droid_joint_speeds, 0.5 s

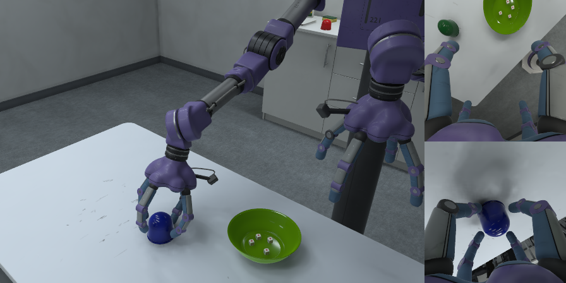R joints 56 13 23 25 -67 20, 838 -445 43, 37 -9 -92, 90 -21 38, 87, tips 0 -53 179, 53 0 179, 0 54 179, -54 0 179. L joints 63 -21 44 45 -140 136, 737 15 274, 0 0 -100, -40 -92 0, 195, tips 0 110 179, 110 0 179, 0 -110 179, -110 0 179. Camera 1504 11 742, -79 -36 -49, -43 90 1

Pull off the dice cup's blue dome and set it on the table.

[0.01, 0.00, -0.02, -0.01, 0.01, 0.00, 0.61, 0.000, 0.010, 0.000, -0.010, 0.000, 0.000, 0.000, -0.009, 0.000, 0.009, 0.000, 0.000, 0.00, 0.00, 0.00, 0.00, 0.00, 0.00, 0.00, 0.000, 0.000, 0.000, 0.000, 0.000, 0.000, 0.000, 0.000, 0.000, 0.000, 0.000, 0.000]
